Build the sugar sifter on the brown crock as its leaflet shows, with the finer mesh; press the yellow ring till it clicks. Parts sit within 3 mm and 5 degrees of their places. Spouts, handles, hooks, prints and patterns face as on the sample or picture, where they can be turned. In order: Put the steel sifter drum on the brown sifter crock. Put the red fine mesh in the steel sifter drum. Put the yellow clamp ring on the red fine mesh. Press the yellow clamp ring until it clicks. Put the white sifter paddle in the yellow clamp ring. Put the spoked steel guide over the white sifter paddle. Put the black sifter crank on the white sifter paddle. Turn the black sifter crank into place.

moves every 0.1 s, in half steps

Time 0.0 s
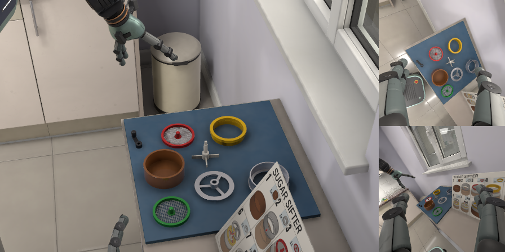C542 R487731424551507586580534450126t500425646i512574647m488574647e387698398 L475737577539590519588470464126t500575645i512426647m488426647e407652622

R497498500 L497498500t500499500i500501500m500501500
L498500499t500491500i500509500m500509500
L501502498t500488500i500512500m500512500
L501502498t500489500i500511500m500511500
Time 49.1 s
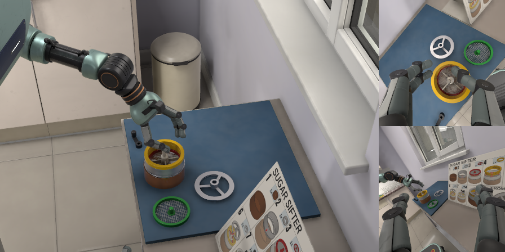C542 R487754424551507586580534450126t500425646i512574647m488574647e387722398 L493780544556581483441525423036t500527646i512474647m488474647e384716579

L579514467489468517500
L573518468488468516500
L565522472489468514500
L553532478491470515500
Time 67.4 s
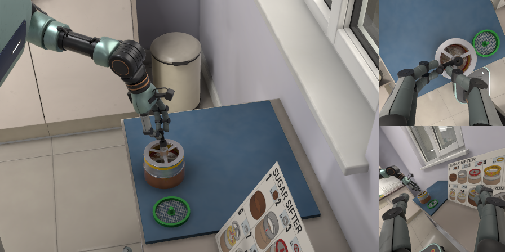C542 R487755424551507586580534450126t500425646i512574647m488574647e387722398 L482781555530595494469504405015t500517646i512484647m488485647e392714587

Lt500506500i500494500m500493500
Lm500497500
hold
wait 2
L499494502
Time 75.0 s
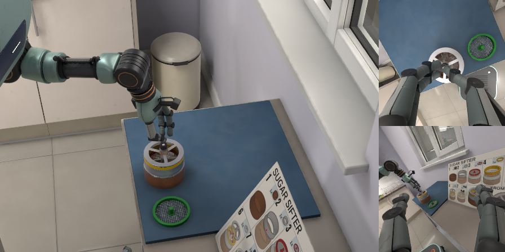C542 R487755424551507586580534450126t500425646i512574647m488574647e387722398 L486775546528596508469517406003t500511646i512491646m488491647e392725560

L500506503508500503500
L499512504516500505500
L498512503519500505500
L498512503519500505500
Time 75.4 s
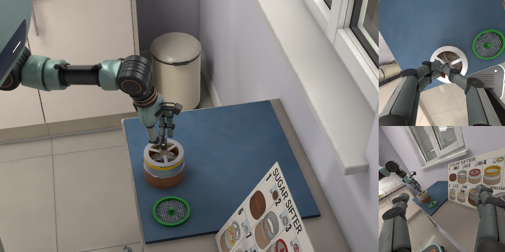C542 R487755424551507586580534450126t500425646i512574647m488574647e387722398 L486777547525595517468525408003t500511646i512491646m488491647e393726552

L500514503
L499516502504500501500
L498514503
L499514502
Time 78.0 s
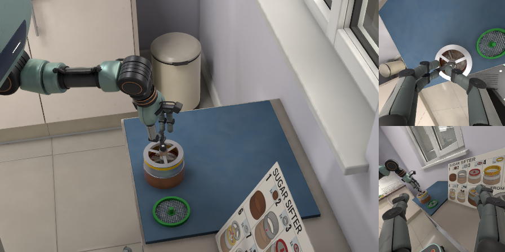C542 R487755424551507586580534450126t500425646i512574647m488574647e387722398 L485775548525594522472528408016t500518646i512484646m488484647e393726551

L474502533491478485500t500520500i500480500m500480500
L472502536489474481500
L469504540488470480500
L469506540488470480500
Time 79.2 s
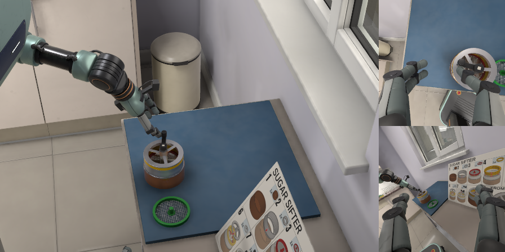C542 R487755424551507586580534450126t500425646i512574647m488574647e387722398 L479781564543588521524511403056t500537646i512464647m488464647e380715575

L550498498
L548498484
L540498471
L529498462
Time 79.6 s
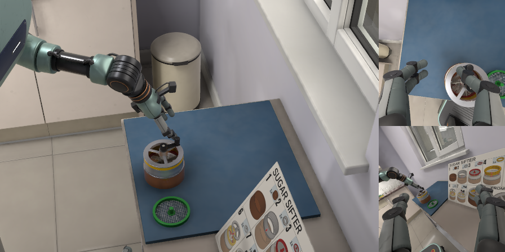C542 R487755424551507586580534450126t500425646i512574647m488574647e387722398 L490781560543588521523511403056t500537646i512464647m488464647e388721569

L519498456
L507498458
L498498463
L492498468
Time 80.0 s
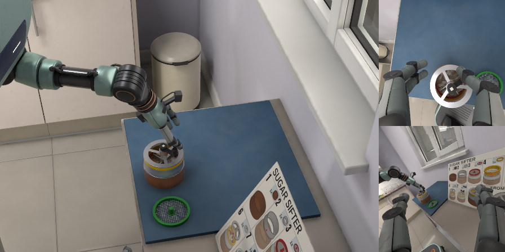C542 R487755424551507586580534450126t500425646i512574647m488574647e387722398 L492781551543588521523511403056t500537646i512464647m488464647e389724556

L487498475
L486498482
L487500487
L489500491
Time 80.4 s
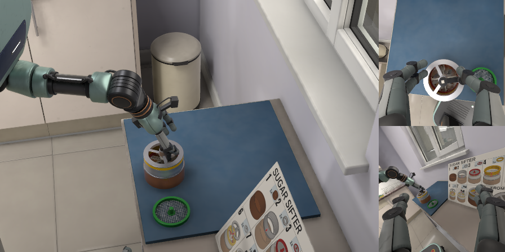C542 R487755424551507586580534450126t500425646i512574647m488574647e387722398 L490781547543588521523511403056t500537646i512464647m488464647e387724548

L492500494
L494500498
hold
L499498502
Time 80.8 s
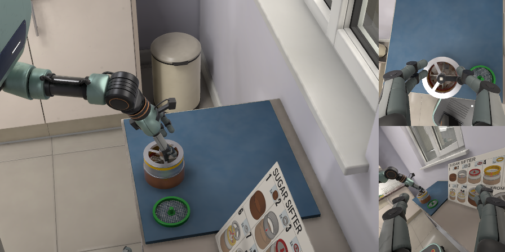C542 R487755424551507586580534450126t500425646i512574647m488574647e387722398 L489781546543588521523511403056t500537646i512464647m488464647e385723547

hold
hold
hold
L496498499
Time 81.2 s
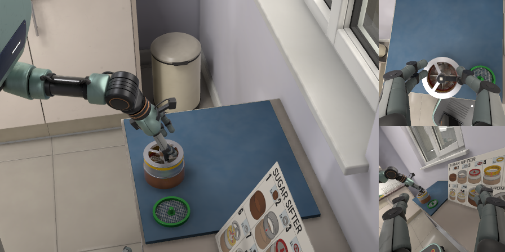C542 R487755424551507586580534450126t500425646i512574647m488574647e387722398 L489781546543588521523511403056t500537646i512464647m488464647e386723547

L494498501
L494500501
hold
hold
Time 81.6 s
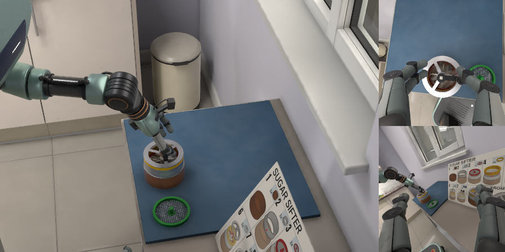C542 R487755424551507586580534450126t500425646i512574647m488574647e387722398 L488781545543588521523511403056t500538646i512464647m488464647e385723546

L499498502
Lt500504500i500496500m500496500
L503492502500502500500t500512500i500487500m500487500
L502490504500504500500t500520500i500479500m500479500
L480502502497510500500t500526500i500474500m500475500
L457518500496514502500t500525500i500475500m500478500
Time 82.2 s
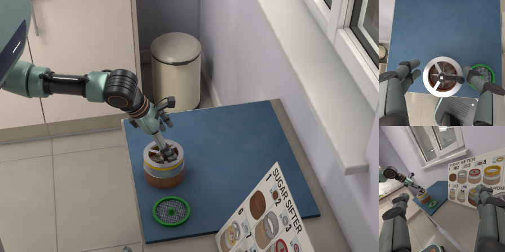C542 R487755424551507586580534450126t500425646i512574647m488574647e387722398 L487781546544588518519511402093t500556646i512445647m488446648e384723548

L456530504496512502500t500516500m500485500
L469536507497508500500t500508499i500491499m500490499
L484532511t500503499
L497522513
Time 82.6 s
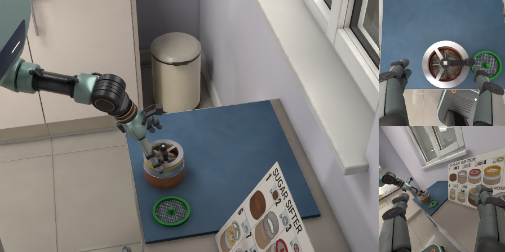C542 R487755424551507586580534450126t500425646i512574647m488574647e387722398 L481787547544589514513509401126t500572646i512429647m488429647e378720553

L500512513
L500502510
Lm500499500
L498498503
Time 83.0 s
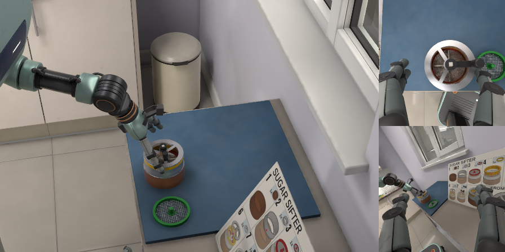C542 R487755424551507586580534450126t500425646i512574647m488574647e387722398 L481789549544589514513509401126t500574645i512428646m488428647e379720556

hold
hold
L499498504t500499501
hold
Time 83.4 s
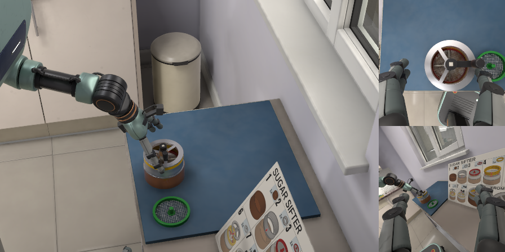C542 R487755424551507586580534450126t500425646i512574647m488574647e387722398 L481789549544589514513509401126t500574645i512428646m488428647e379720556

hold
hold
L498490493t500501500i500498500m500498500
L498476486t500502500
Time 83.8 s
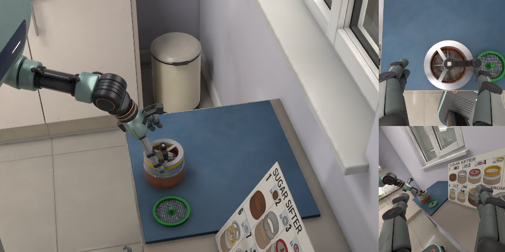C542 R487755424551507586580534450126t500425646i512574647m488574647e387722398 L481788548544589514513509401126t500574646i512427646m488426647e379720556

L498450486m500499500
L496428495
L495414516
L495418539
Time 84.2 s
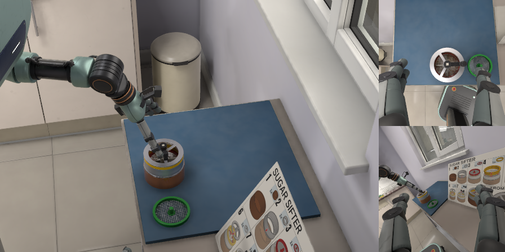C542 R487755424551507586580534450126t500425646i512574647m488574647e387722398 L480772549544589514513509401126t500576646i512426646m488426647e377719556

L492436552t500499500
L491456561
L491470554
L493480538
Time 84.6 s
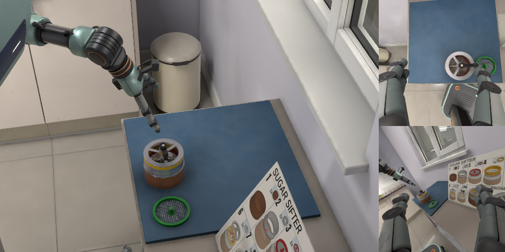C542 R487755424551507586580534450126t500425646i512574647m488574647e387722398 L479763561544589514513509401126t500575646i512426646m488426647e381710586

L496488522
L497492508500502500500
hold
L500498500500500500500
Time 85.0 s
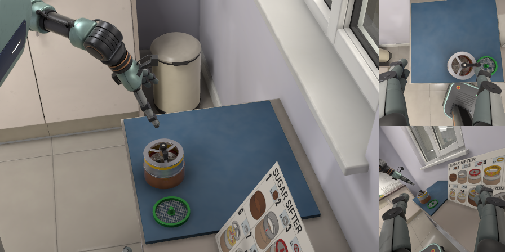C542 R487755424551507586580534450126t500425646i512574647m488574647e387722398 L478761562544589513512509401126t500575646i512426646m488426647e385705596

L500500500
hold
hold
hold
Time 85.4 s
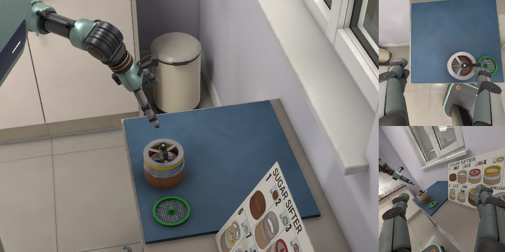C542 R487755424551507586580534450126t500425646i512574647m488574647e387722398 L478762562544589513512509401126t500575646i512426646m488426647e385705595

hold
hold
hold
hold
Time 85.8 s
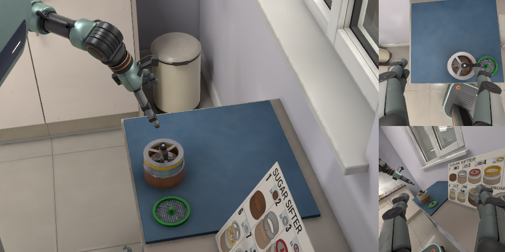C542 R487755424551507586580534450126t500425646i512574647m488574647e387722398 L478762562544589513512509401126t500575646i512426646m488426647e385705595

hold
hold
hold
hold
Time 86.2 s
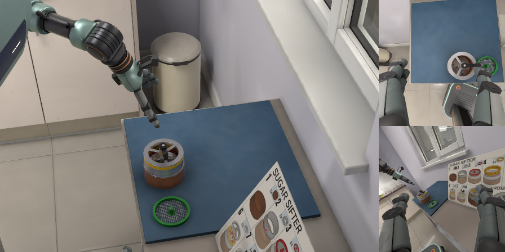C542 R487755424551507586580534450126t500425646i512574647m488574647e387722398 L478762562544589513512509401126t500575646i512426646m488426647e385705595

done
